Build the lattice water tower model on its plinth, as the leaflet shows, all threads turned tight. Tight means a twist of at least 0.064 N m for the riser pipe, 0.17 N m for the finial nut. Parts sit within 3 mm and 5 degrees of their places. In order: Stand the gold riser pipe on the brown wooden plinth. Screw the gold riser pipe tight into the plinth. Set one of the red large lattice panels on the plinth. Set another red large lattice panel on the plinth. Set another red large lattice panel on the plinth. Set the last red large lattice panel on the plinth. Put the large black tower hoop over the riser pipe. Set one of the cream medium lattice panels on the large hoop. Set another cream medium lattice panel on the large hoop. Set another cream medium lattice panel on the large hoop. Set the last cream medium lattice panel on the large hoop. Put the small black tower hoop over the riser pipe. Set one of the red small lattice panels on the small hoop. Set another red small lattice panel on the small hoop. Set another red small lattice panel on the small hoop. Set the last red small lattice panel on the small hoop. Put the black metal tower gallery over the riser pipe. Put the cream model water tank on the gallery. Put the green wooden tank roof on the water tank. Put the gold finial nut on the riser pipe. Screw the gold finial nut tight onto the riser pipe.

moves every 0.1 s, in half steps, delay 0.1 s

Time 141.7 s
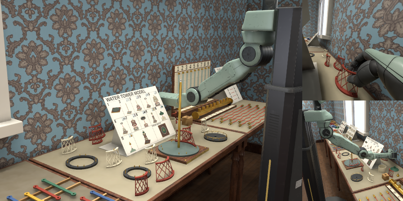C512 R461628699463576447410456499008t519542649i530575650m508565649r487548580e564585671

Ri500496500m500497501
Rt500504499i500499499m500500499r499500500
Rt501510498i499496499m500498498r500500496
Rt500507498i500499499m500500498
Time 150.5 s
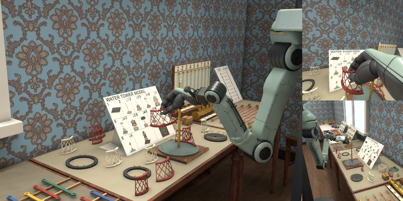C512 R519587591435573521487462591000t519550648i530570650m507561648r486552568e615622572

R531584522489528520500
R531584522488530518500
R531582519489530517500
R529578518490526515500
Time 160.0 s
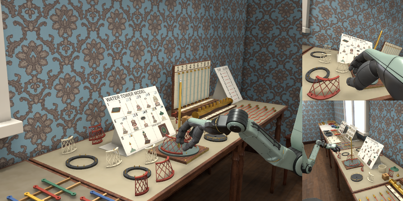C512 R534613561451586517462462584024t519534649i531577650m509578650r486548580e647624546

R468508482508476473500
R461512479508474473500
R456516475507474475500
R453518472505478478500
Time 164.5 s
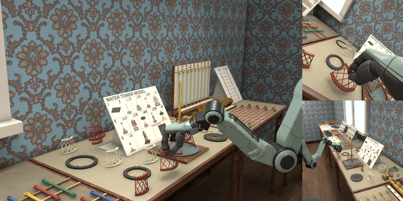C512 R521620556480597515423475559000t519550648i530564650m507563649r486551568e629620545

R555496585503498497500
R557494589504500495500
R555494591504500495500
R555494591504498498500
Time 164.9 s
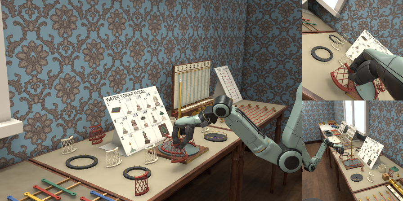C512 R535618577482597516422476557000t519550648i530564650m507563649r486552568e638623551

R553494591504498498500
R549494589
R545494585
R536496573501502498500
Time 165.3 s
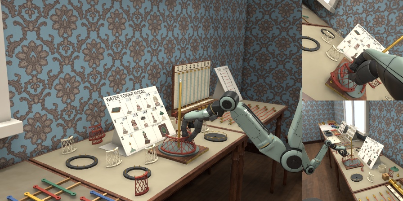C512 R546617597483597517421476556000t519550648i530564650m507563649r486552568e645624555

R527498555
R515504535
R499512520
R492514509
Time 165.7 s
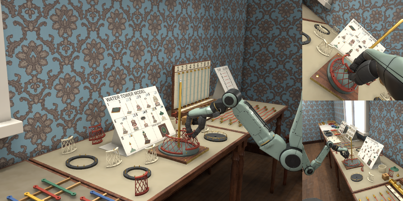C512 R551618608484597517421476556000t519550648i530564650m507563649r486552568e647624557

R495508503
hold
hold
R493502502503500500500
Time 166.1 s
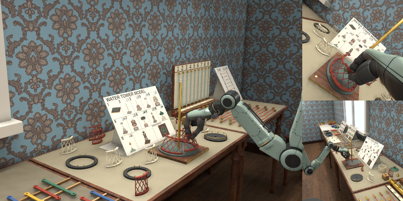C512 R550620608484597518421476556000t519550648i530564650m507563649r486552568e647624557

R488504506504500498500
R491502505t501515495i499493497
hold
hold
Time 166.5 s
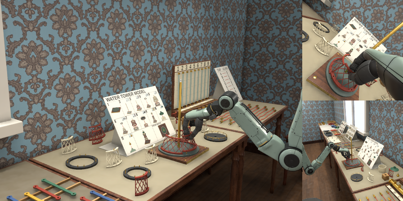C512 R548620609485597520421476556000t519549648i530564649m507563649r486552568e646624557

hold
R501504498
R501510498498502499500
R502514501
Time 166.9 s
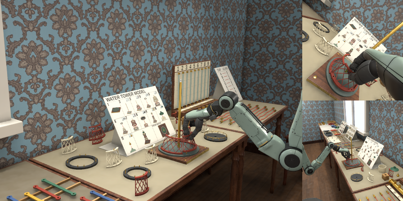C512 R548621609485597519421476556000t519550648i531564649m507563649r486552568e647624557

R500514500
R500510500
hold
hold
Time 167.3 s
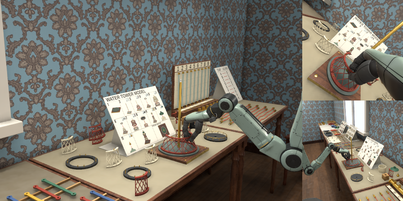C512 R548623609485597519421477557000t519550648i531564649m507563649r486552568e648624557

Rt500507497i499496498m500496498
Rt500499500i500499500m500499500
Ri500501500m500501500
hold
R500502500t500499500i500501500m500501500
Ri500501500m500501500
Rt500494500i500505500m500505500r500500501
Rt500489500i500509500m500510499r500498505
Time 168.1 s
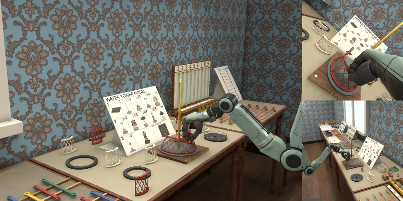C512 R549623609485597519421477557000t519548648i531566650m508565650r486552568e648624557

Rt501486500i500509500m500510500r500497508
Rt501491500i500505500r500497508
Rt500498500r500499506
Rr500500504
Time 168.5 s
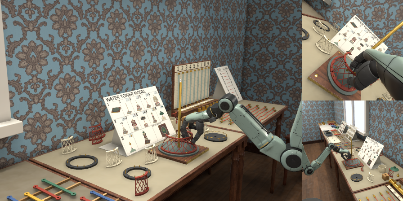C512 R549623609485597519421477557021t520535648i531575650m508575650r486549575e648624557

Rm501500500
hold
hold
R504488498498502499500
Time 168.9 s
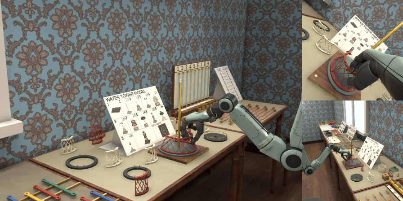C512 R549623609485597519421477557020t519536648i531575650m508576650r486549579e648624557

R508474496497502495500
R506464499495504493500
R503462505493506492500
R508470512495504493500
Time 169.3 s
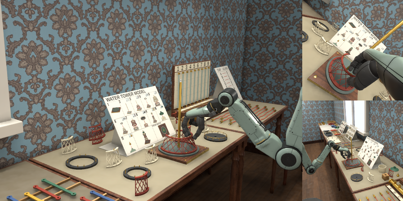C512 R550617609489598517422481559020t519536648i531575650m509576650r486549579e643623559

R516478518498504496500
R533482529501508498500
R550486543503512503500
R567488554505516504500
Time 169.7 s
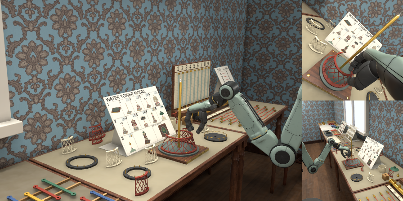C512 R556613614492598516425483564020t519536648i531575650m509576650r486549579e639622562

R576488561505522504500
R581490562506524505500
R582494561508526506500
R582498561508526506500
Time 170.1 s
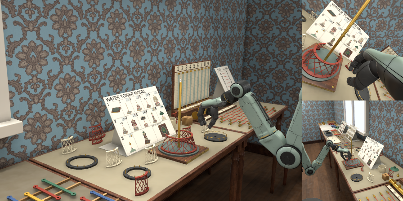C512 R570610626491597520435478573020t519536648i531575650m509576650r486549579e647624561

R585500560508526506500
R586502559508526506500
R587502557508526506500
R586502556508524506500
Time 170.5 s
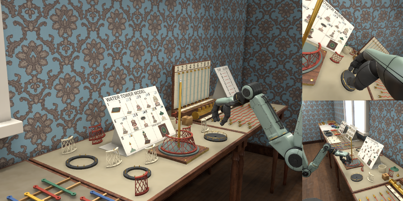C512 R592610641489595528454471584020t519536648i531575650m509576650r486549579e655625558

R587502557506524505500
R589502556507522503500
R589502556507520503500
R589500556506518502500
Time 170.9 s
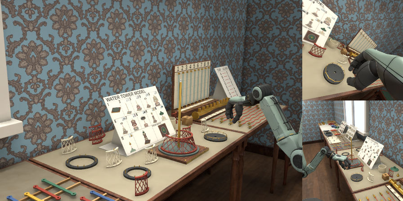C512 R609611652490594533468466588020t519536648i531575650m509576650r486549579e660625554

R587498557506514502500
R587496557506512502500
R586496556503512503500
R578494550
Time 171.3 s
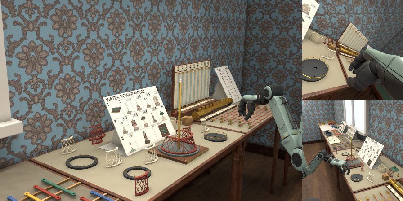C512 R631610666491592537480462590020t519536648i531575650m509576650r486549579e661625555

R567494544
R551496533
R535498523
R517496511
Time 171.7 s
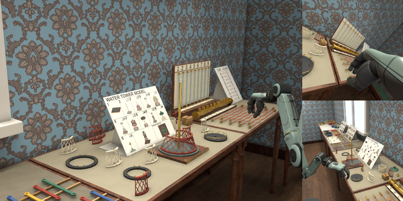C512 R644609675491592538481461590020t519536648i531575650m509576650r486549579e662625562

hold
R500500500
hold
hold
B500500503
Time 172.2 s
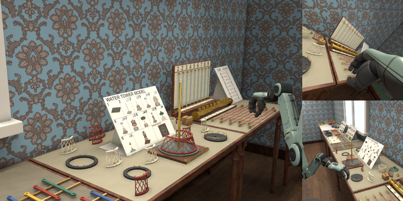C512 R646609676492592538482461590020t519536648i531575650m509576650r486549579e662625564

B500500509
B500500517
B500500523
R498500499 B500500529
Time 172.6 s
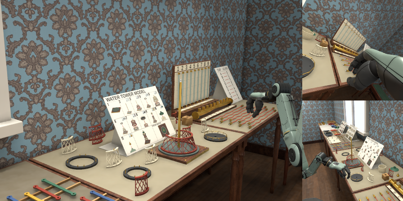C512 R641609675490592538478461590020t519536648i531575650m509576650r486549579e661625563

B500500535
B500500541
B500500545
B500500550
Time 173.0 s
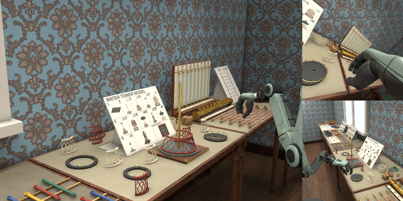C512 R625609670486592536468461587020t519536648i531575650m509576650r486549579e658625562

R497500500 B500500554
B500500558
B500500561
B500500564
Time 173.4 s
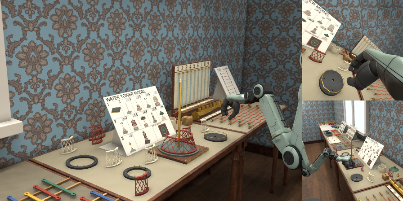C512 R602609660480592533454461580020t519536648i531575650m509576650r486549579e654625559

B500500565
B500500566
B500500567
B500500567
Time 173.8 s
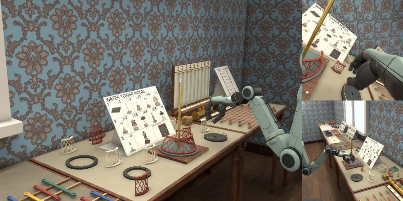C512 R578609642474592529439461569020t519536648i531575650m509576650r486549579e649625554

B500500567
B500500565
B500500563
B500500560
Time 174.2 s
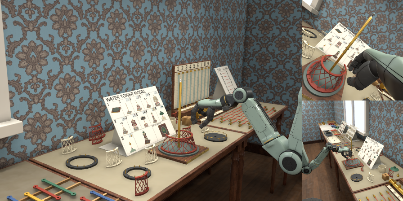C512 R558609620469592523426461555020t519536648i531575650m509576650r486549579e646625549

B500500557
B500500553
B500500549
B500500544
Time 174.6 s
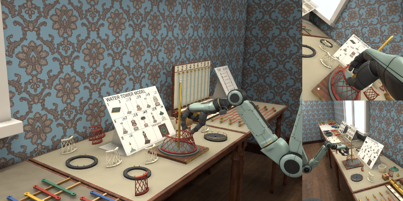C512 R545609599465592517418461541020t519536648i531575650m509576650r486549579e643625543

R502500501 B500500539
B500500533
B500500527
B500500521
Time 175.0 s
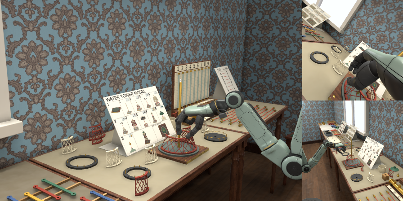C512 R538609584463592513413461531020t519536648i531575650m509576650r486549579e643625540

B500500514
R500500503 B500500507
hold
hold
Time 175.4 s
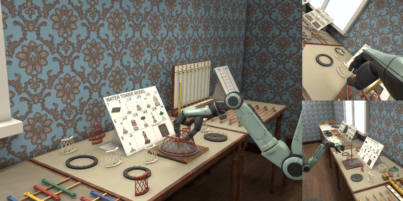C512 R536609579463592512412461528020t519536648i531575650m509576650r486549579e642625538

Rt500498500i500502500m500502500
hold
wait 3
B502500500
B507500501
